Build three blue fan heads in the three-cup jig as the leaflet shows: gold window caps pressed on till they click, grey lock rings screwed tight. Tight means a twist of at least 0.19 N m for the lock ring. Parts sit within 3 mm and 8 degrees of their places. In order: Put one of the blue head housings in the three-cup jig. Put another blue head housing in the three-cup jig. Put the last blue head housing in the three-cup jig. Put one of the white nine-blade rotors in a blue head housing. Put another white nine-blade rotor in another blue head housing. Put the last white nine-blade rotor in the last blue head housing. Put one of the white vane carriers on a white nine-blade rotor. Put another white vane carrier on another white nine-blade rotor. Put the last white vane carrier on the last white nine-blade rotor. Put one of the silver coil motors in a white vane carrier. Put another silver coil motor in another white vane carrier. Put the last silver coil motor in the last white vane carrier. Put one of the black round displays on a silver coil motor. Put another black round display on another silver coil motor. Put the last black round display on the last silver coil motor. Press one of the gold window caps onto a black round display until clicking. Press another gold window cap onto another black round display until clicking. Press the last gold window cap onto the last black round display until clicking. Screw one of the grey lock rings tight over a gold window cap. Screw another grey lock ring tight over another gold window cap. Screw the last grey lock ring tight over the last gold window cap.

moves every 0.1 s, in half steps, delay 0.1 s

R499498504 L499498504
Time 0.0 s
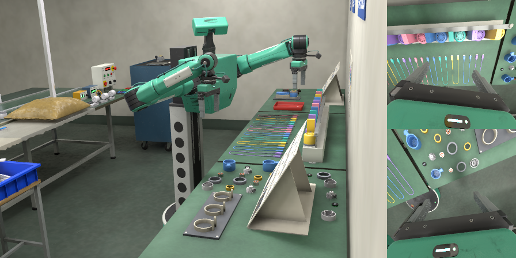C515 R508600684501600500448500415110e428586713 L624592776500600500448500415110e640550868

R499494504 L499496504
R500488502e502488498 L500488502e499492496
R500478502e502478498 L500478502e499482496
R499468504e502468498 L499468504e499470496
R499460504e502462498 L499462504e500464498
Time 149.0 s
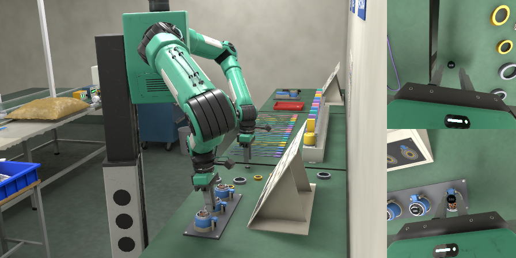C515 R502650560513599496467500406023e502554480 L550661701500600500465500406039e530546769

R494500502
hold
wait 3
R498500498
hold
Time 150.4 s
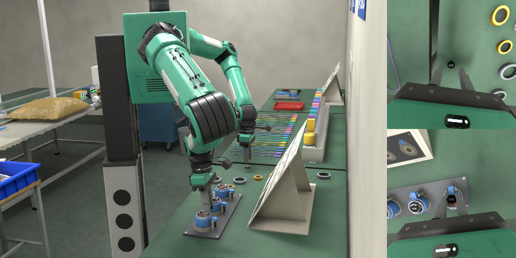C515 R501650560513599496467500406023e501555480 L550661701500600500465500406039e530547769

R476502507 L496530500
R480502507 L496534500
R486504505 L498530500
R490506503 L498520502
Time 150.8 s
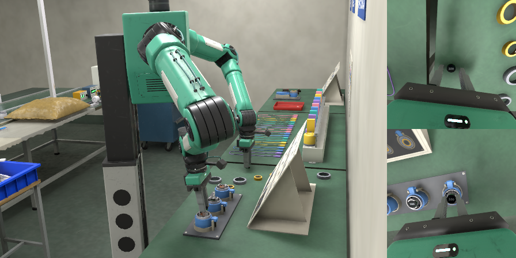C515 R497651561513599495467500406023e501558481 L549668701500600500465500406039e531551767

R494510502
R496514502 L498502500
R498516500
R500514500
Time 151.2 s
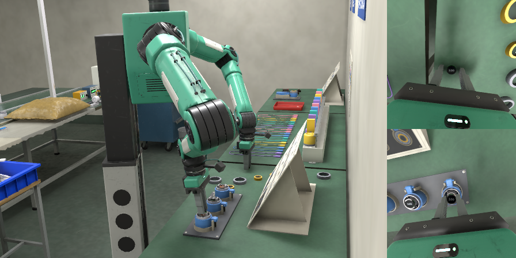C515 R497653561513599495467500406023e501559481 L549669701500600500465500406040e531551767

R500508500
hold
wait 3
R498500502500500500512 L498502500498500500460
hold
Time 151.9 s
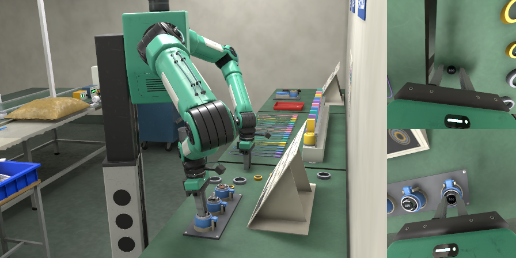C515 R497655561513599496467500406023e501560482 L549669701500600500465500406039e531551767

hold
hold
R500490500
R500474502500498500500
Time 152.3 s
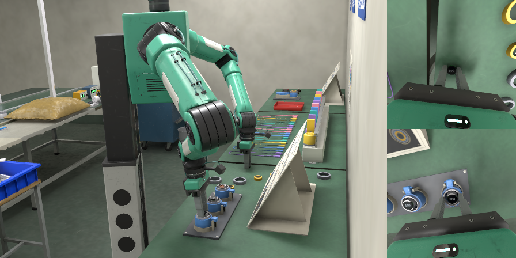C515 R497655562513599495467500406035e501560482 L550669701500600500466501406022e531551767

R511466517500490500500e522492505
R526468543500478500500
R542476570500466502516
R551486585500456502500e596530565
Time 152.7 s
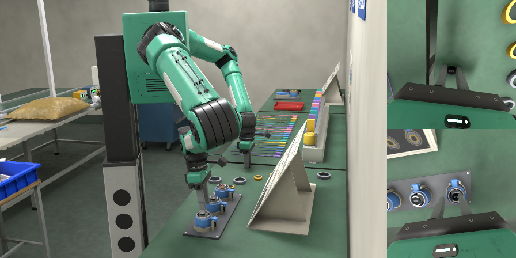C515 R500649566514599497474500403035e505560483 L549669701500600500466500406022e531551767

R555494593500452502500e605528580
R557500595500452502500e603522586
R555502593500452502500e597512589
R555502593500452502500e591502591
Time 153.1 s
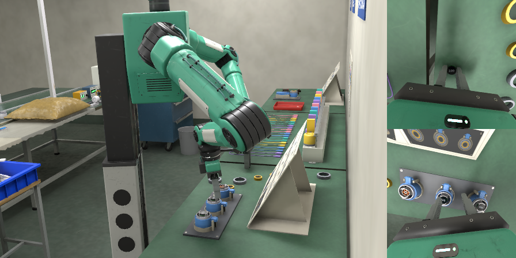C515 R511648584512599501507500400051e525566499 L549669701500600500466500406022e531551767

R555500593500452502500e585494591
R555502591500454502500e577490590
R553504587500454502500e569484588
R551502585500456502500e561480587
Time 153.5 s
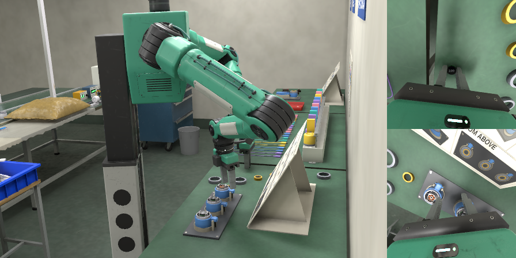C515 R525648606509600504544500410051e547565523 L549669701500600500466500406022e531551767

R551502585500456500500e555478589
R553502589500454500500
R557502591500452502500
R557502591498452502500
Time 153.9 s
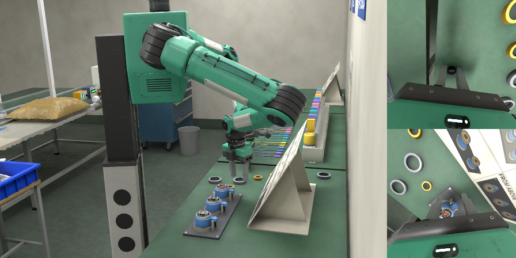C515 R534649623507600506568500427051e555561537 L549669701500600500466500406022e531551767

R555504589498452500500
R555504591500452500500e525476597
R557504589500452500500
R559504589498454500500
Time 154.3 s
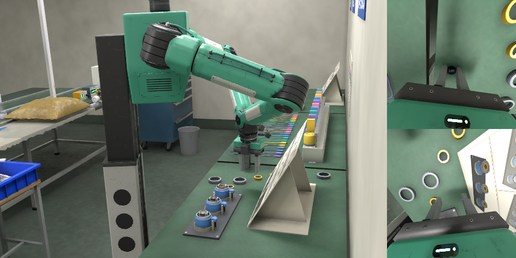C515 R548650645503600506591500458051e563555562 L549669701500600500466500406022e531551767

R563510585498458500500 L494492494
R569514580498464500500 L489476491e502486504
R570522564496476500500 L477460475500500498500e500488504
R565532545494492500500 L455452452500500494500e500498500
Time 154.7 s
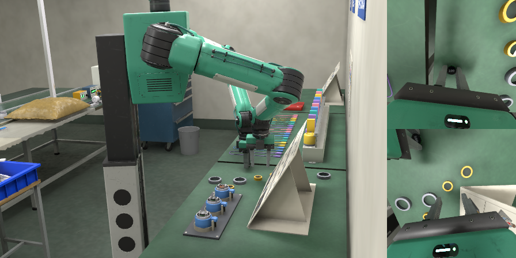C515 R562653662500600504599500486051e562556580 L548666700500600499465499406022e531549768

R553536525496506498500 L442456429e509514487
R539530512496514498500 L445464413500498496500e524528469
R522520505498512498500 L455472402e537540448
L464478396e547542435
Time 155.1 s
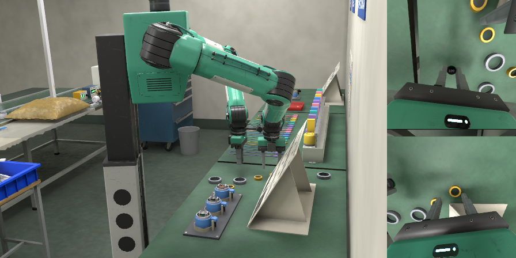C515 R573659668500600500598500482051e559560588 L538658685504600499466500406022e535555762

L468480394500500502500
R498498496500502500500 L470480393500498502500
L470480393500498502500
R498498498500500500500 L472482393
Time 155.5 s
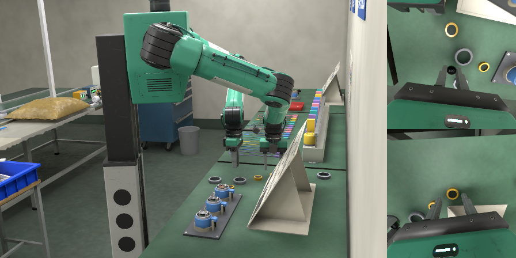C515 R574660668500600500598500480051e559560588 L532654663503600499467500405022e545564745

L472482391500498502500
L472482391
L474484393
L474488395500500502500
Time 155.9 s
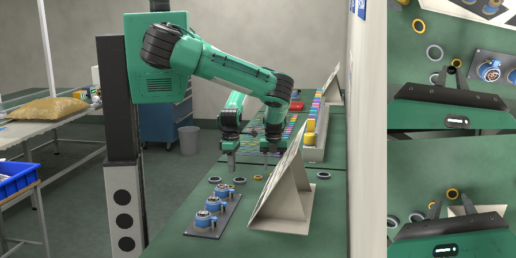C515 R574660668500600500598500480051e559560588 L526650641502600499468500405022e551572724

L475494401500498502500
L479500411
L482506429
L485508449
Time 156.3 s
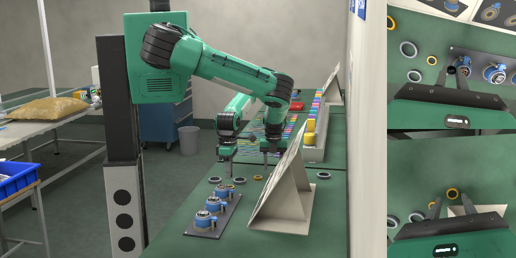C515 R574660668500600500598500480051e559560588 L522650621501600500469500405022e552578705

L490506468
L495502484
hold
L498498500
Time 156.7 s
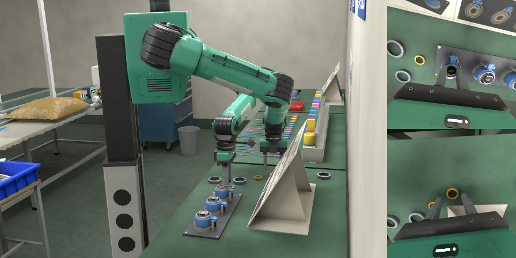C515 R574660668500600500598500480051e559560588 L521651615501600500469500405022e552579701

hold
hold
hold
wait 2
R500506500 L490500503502500502500
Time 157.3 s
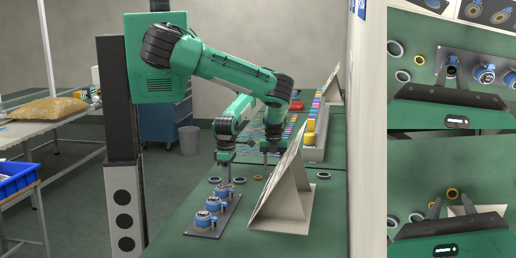C515 R574660668500600500598500480051e559560588 L521651615501600499469500405022e552579701

R502514502 L480500505
R502520502 L476500507
R500522502 L478502505
R500520500 L484504505
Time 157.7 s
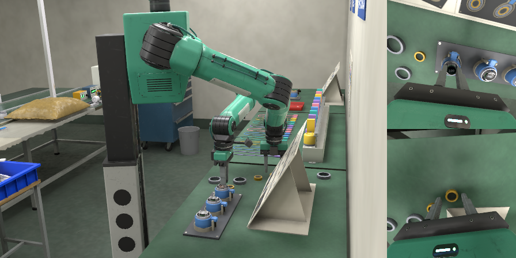C515 R574663668500600500598500480051e557562590 L517651617500600500469500405022e551580701

R498514500 L490506503
L496510500
R498500498 L498514498
L498516498
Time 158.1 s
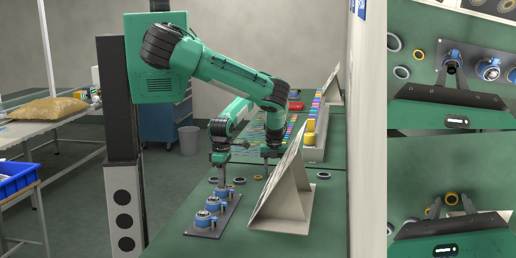C515 R574666669500600500598500480051e556565591 L516653617500600500469500405022e550581701

L498514498
L498508500
L498502500
hold
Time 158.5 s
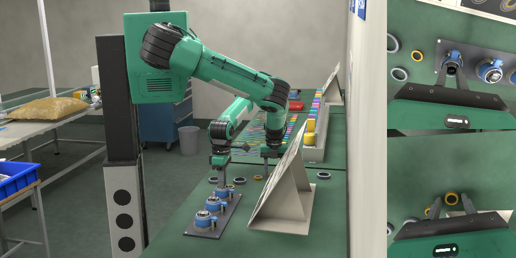C515 R574666668500600500598500480051e556565591 L516655617500600500469500405022e550582701

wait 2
R498498500500500500460 L498502500500500500512
R498498500500500500460
R498498500500500500460
R498498498500500500466
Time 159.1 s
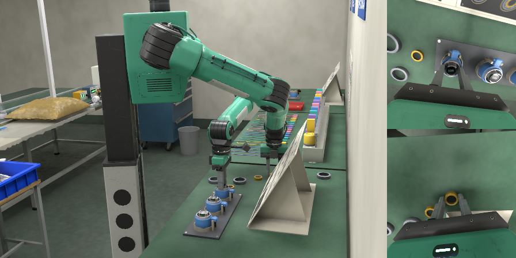C515 R574666668500600500598500480034e556565591 L516655617500600500469500405035e550582701

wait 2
R496488498 L498492500
R490470499 L498476500
R471454492502498500500e521468479 L493462516
R443446479502496500500e526460463 L486458545
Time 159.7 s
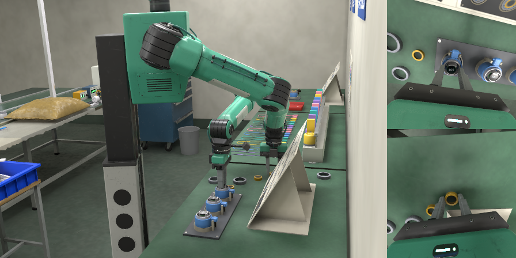C515 R573663668500600500598500480034e558561588 L516652617500600500469500405034e551580702

R424450458e525462447 L480464575500502500516
R418462438500498500500 L473474596
R422472424 L470482606
R423478416 L470486610
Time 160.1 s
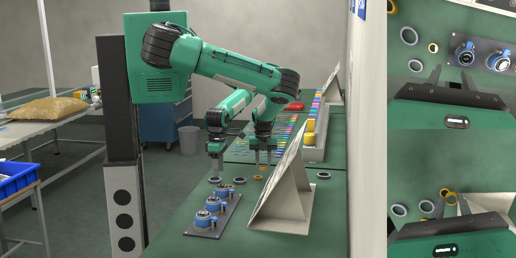C515 R560654661501600501598499482034e562555579 L512646631500600500468500405050e551577713

R427482412498502502500e508484429 L472490604
R429486410 L473492596
R431486410498504500500 L478494577500502500500
R431486408 L483496555
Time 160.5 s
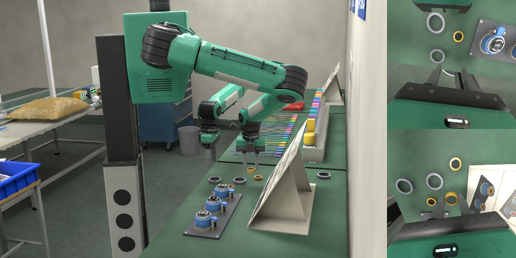C515 R545650643501600501598500481034e564552564 L507644653500600500468500405050e546572734

R431486408500504500500 L490498533
R431488408e488496431 L495498512502500500500
R435492413498502502500e486498437
R440494421498502502500e485500439
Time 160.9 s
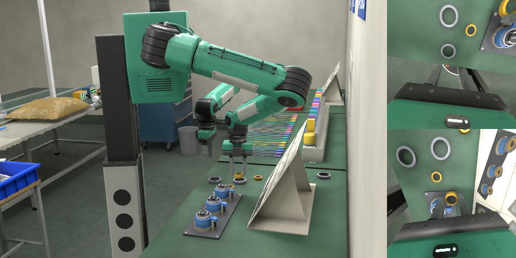C515 R529647622501600501598499479034e561551545 L504643661500600500467500405050e543569743

R440496423500504502500e470518426
R440498425500504500500e453538410
R442502427e438548401
R444504429500502500500e435540409
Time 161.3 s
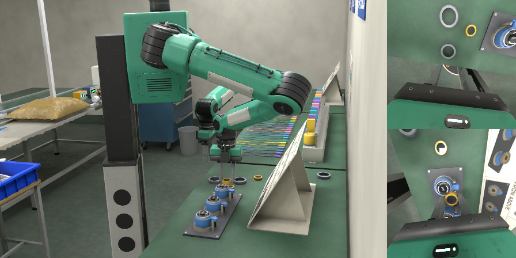C515 R519647608500600501597500477034e556555533 L505644661500600500467500405050e543569742

R453508439500502500500e436534421
R466508456e447526439
R479506475498502500500e470514468
R489502491
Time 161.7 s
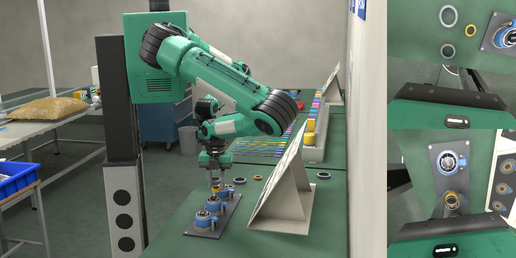C515 R509648596500600501597500476034e543563516 L504644661500600500467500405050e543569742

R496500498
hold
hold
hold
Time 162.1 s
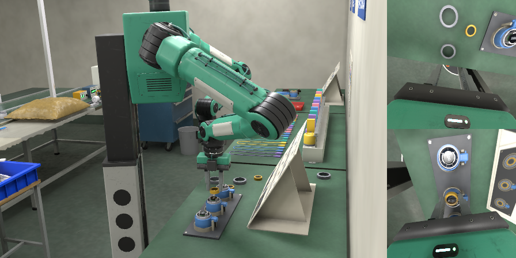C515 R508649594500600500597500475034e542564515 L504644661500600500467500405050e543569742

hold
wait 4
R495500490e489500483
R493500480e476502469
R493500476e470502466
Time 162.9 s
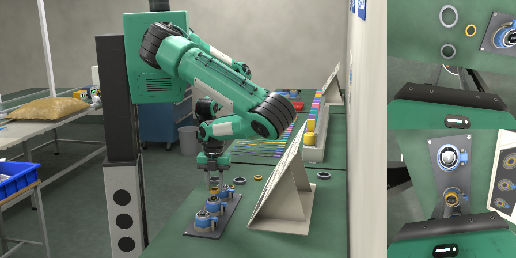C515 R508649593500600500597500475034e539564512 L505644661500600500467500405050e543569742

R495502478e472502469
R495504486
R496506492
R498510496
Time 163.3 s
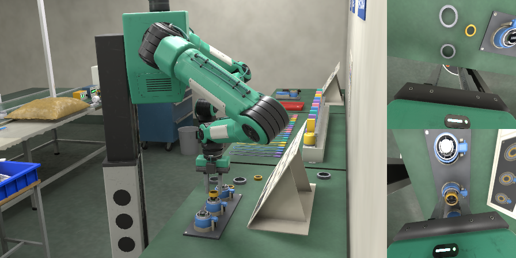C515 R507650589500600500597500475034e535565507 L504644661500600500467500405050e543569742

R498516498
R498520500
R498520502
R498516502
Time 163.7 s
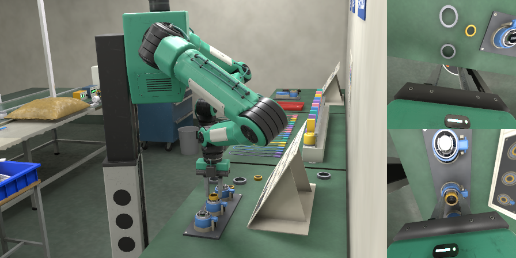C515 R507653589500600500597500475034e535566508 L505644661500600500467500405050e543569742

R498514500
R498516500
R498512500
R498504500
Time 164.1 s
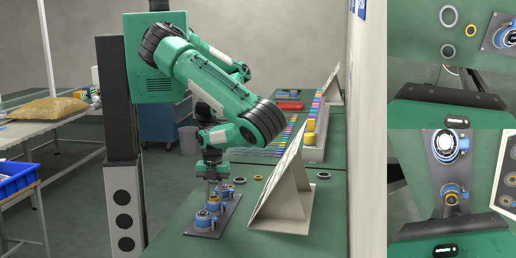C515 R507654589500600500597500475034e534567508 L504644661500600500467500405050e543569742

R498496498 L498498500
R498490498
R498488500
R498490502
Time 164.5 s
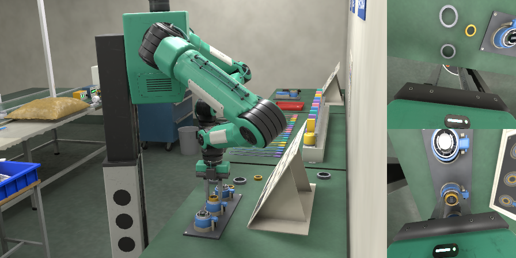C515 R507653589500600500597500475034e534566507 L504643661500600500467500405050e543569742

hold
hold
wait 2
R498506500
R498512500
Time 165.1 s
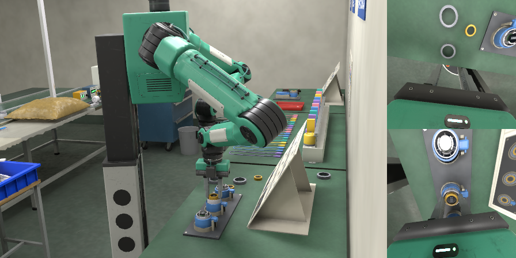C515 R507653589500600500597500475034e534566508 L504643661500600500467500405050e543569742

R498510500
R498502500500500498511
hold
R498500500
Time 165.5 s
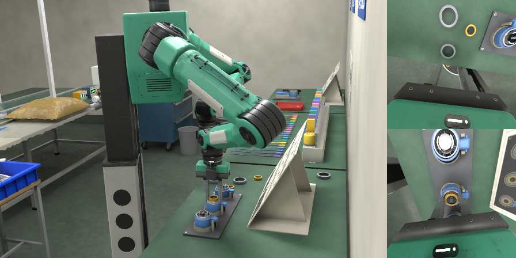C515 R507654589501600500597499475045e534567508 L504643661500600500467500405050e543569742

hold
R498496500 L500500500
R500482498500502500500 L508508492
R502468494500510500500e501480484 L519516481
R509464479500532500500e484474465 L532528468
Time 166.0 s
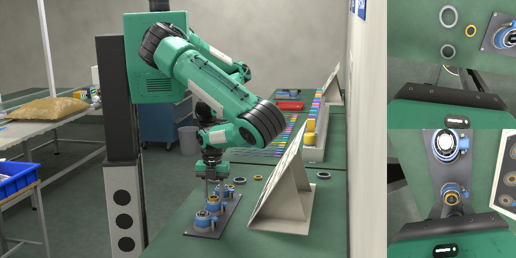C515 R507653589501600500597499474045e534566507 L505644660500600500467500405050e544569742

R514470465500554500505e461476448 L546540457
R516478457500570500500e447478439 L553546449
R518484455500576500500 L553546447
R520488455500576500500 L547542451
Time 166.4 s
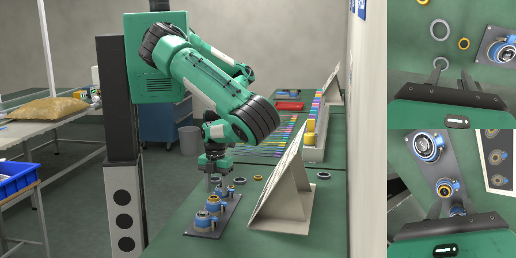C515 R510647581500600500578500438050e524561495 L516653651500600500467500405050e548572732

R520490455500574500500 L542536460
R520492457500574500500e448476457 L531526472
R518492459498574500500e454476460 L521518483
R518492461498570500500e458478468 L510508491
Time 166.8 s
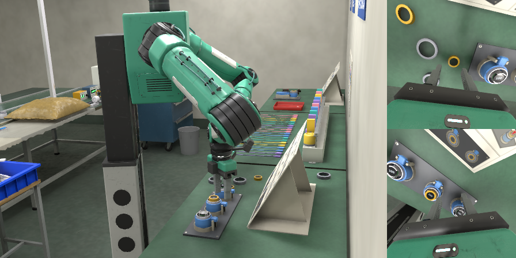C515 R514645573500600500541500409050e515557487 L523660643500600500467500405050e549573726

R514494465500562500500e463478474 L502502498
R511496473500546500500e471484482
R507496482500532500500e481488487
R504496492500516500500
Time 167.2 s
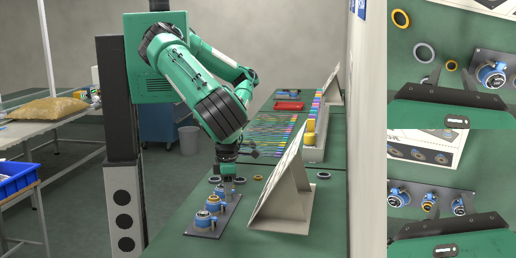C515 R518644565500600500497500400050e507553481 L525661642500600500468500405050e549573725

hold
hold
R498500502
hold
hold
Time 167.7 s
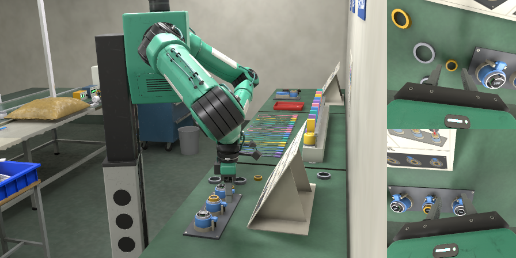C515 R518644564500600500490500400050e505552480 L525661642500600500467500405050e550574725

hold
R498498504
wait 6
L498506502
L498514500
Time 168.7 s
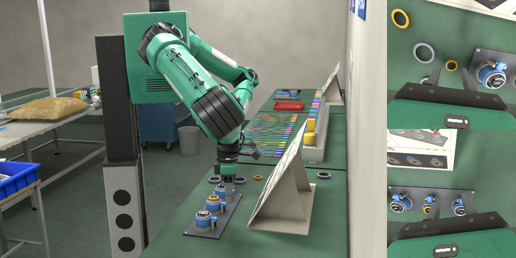C515 R518644564500600500490500400050e506552480 L525661642500600500468500405050e549574725

L496520500
L496522500
L498520502
L498514502
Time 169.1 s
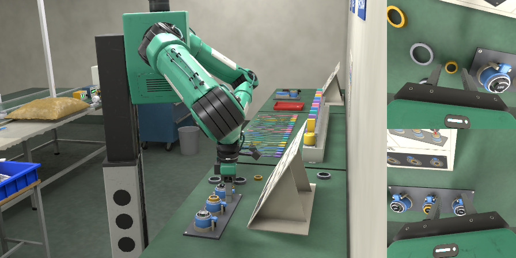C515 R518644564500600500490500400050e506552480 L525665642500600500467500405050e549575725

L498506502
hold
hold
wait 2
L498500500500500500460
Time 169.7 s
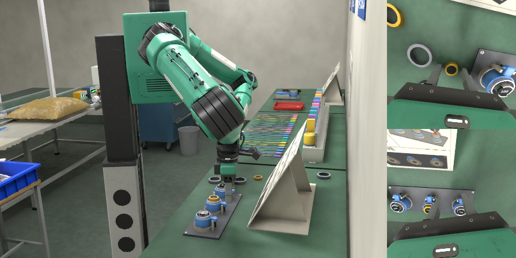C515 R518644564500600500490500400050e506552480 L525667642500600500467500405050e548576724

L498500500500500500460
L498498502500500500460
hold
L498488500
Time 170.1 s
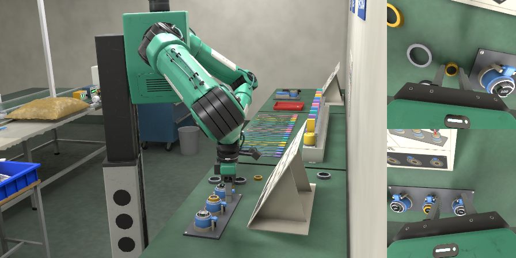C515 R518644564500600500490500400050e506552480 L525667642500600500467500405033e548576724

L498470494
L499448478
L498430456
L495428438
